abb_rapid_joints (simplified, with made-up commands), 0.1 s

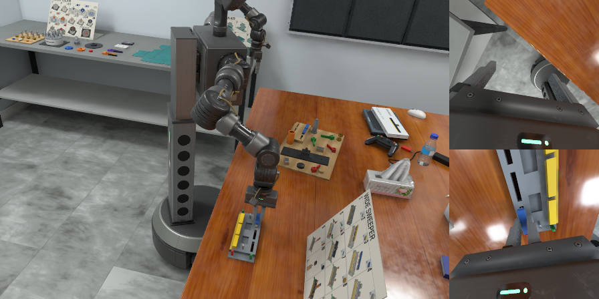R joints 83 123 -113 104 -60 -3 5, 73 -685 47, 0 0 -100, -90 43 0, 13. L joints -33 127 10 120 -50 13 139, 401 477 192, 0 0 -100, 0 -100 0, 110. Torso joints 702. Base. Camera -354 -1650 975, 23 82 -53, 97 -23 7
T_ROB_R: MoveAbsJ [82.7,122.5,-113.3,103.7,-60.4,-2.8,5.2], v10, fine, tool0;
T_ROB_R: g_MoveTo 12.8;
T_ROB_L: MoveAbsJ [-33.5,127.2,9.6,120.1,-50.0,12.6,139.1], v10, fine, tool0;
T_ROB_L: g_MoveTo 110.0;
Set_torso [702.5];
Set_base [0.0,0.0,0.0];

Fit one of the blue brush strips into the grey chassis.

T_ROB_R: MoveAbsJ [83.4,122.0,-115.3,103.1,-59.1,-3.2,5.0], v80, fine, tool0;
T_ROB_R: g_MoveTo 0.0;
Set_base [0.0,-0.1,0.0];
